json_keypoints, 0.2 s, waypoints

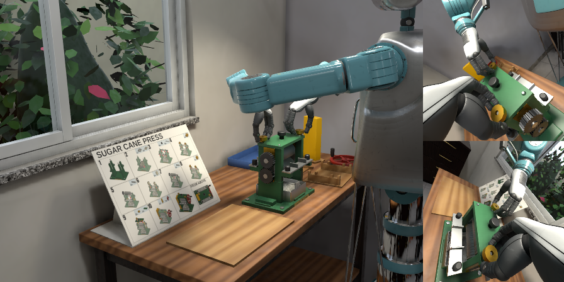R 396 -73 236, 0 -1 -100, 66 75 0, 33, tips 15 24 124, 21 71 125, 4 72 125. L 463 77 237, 0 0 -100, 8 100 0, 36, tips 15 -21 125, 21 -72 126, 4 -72 125. Base. Camera -343 1433 647, 58 -77 -26, -80 -60 -2
{"right": {"points": [396.0, -72.7, 355.5, 378.6, -93.3, 235.6, 413.8, -53.6, 235.4], "thumb": [15.3, 23.7, 124.1], "index": [21.0, 71.3, 124.5], "middle": [3.9, 72.2, 125.5]}, "left": {"points": [462.6, 76.4, 356.8, 464.7, 104.7, 236.9, 460.4, 48.8, 236.7], "thumb": [14.9, -20.9, 124.7], "index": [21.1, -72.3, 125.5], "middle": [3.6, -71.7, 125.4]}, "base": [0.0, 0.0, 0.000]}

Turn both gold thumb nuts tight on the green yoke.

{"right": {"points": [396.6, -73.5, 355.5, 384.0, -97.9, 235.6, 409.8, -50.4, 235.4], "thumb": [15.8, 23.5, 123.4], "index": [21.0, 71.3, 125.5], "middle": [3.9, 71.6, 125.4]}, "left": {"points": [462.5, 76.4, 356.8, 458.3, 104.4, 236.9, 466.6, 49.1, 236.7], "thumb": [14.9, -21.1, 125.0], "index": [21.2, -72.1, 125.6], "middle": [3.7, -71.8, 125.4]}}
